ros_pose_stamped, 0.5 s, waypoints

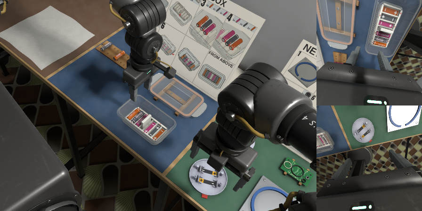R 429 -234 181, 0 0 -100, 15 -99 0, 110. L 489 102 86, 0 0 -100, -99 -16 0, 52. Camera 90 -334 825, 44 39 -81, 74 -66 9
right_pose: {position: {x: 0.4287, y: -0.2344, z: 0.1811}, orientation: {x: 0.997, y: 0.074, z: -0.001, w: 0.001}}
right_gripper: {position: 0.1100}
left_pose: {position: {x: 0.4890, y: 0.1017, z: 0.0861}, orientation: {x: -0.761, y: 0.649, z: 0.000, w: 0.002}}
left_gripper: {position: 0.0521}

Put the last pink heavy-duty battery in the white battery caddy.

right_pose: {position: {x: 0.4287, y: -0.2341, z: 0.1813}, orientation: {x: 0.997, y: 0.074, z: -0.001, w: 0.001}}
left_pose: {position: {x: 0.5792, y: 0.2442, z: 0.0687}, orientation: {x: -0.761, y: 0.649, z: 0.001, w: 0.002}}
